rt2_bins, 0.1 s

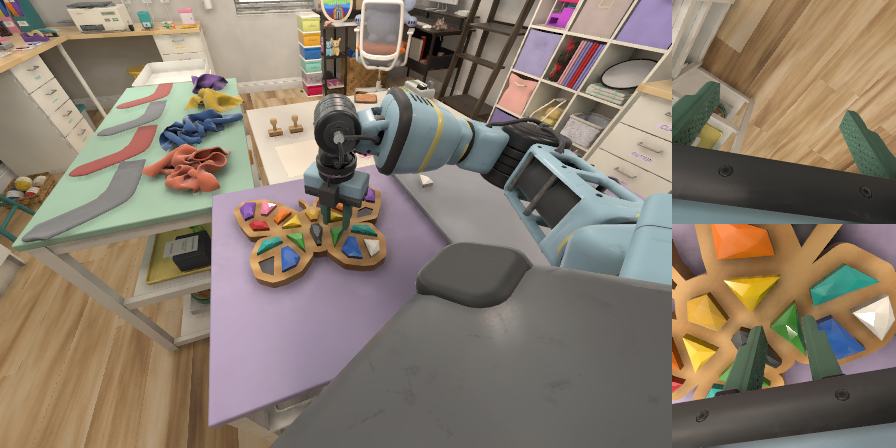R 473 -311 55, 1 0 -100, -91 -42 0, 33. L 414 335 286, 0 0 -100, 0 100 0, 110. Base. Head -43 46. Camera 198 -55 432, 51 -47 -72, -68 -73 0

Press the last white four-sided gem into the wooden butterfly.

0 128 123 132 128 128 125 179 128 128 128 128 128 128 0 128 128 128 128 128
